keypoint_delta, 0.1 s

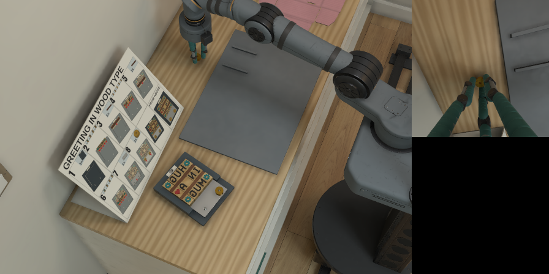R -130 1616 1164, -4 100 2, 100 4 9, 23. Base. Camera 1644, -6 88 47, 100 6 0

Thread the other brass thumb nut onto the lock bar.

R501461497505501501494500500
